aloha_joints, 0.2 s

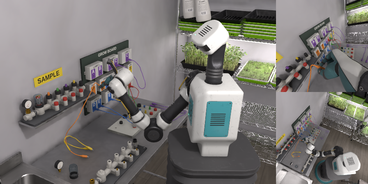R joints 32 4 117 -46 -101 95, 487 -384 371, 78 -21 -59, -27 -96 -1, 0, tips 15 36 124, 16 56 125, 6 45 62, -10 43 56, -22 42 51. Torso joints 430. Base. Camera 272 1067 975, 1 -92 -40, -100 -1 0
[0.558, 0.071, 2.042, -0.797, -1.764, 1.658, 0.00, 0.015, 0.036, 0.124, 0.016, 0.056, 0.125, 0.006, 0.045, 0.062, -0.010, 0.043, 0.056, -0.022, 0.042, 0.051, 0.430, 0.000, 0.000, 0.000]

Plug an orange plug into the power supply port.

[0.449, 0.224, 2.115, -0.577, -1.789, 1.669, 0.00, 0.018, 0.058, 0.115, 0.020, 0.036, 0.116, 0.006, 0.045, 0.062, -0.010, 0.044, 0.056, -0.021, 0.041, 0.051, 0.430, 0.000, 0.000, 0.000]
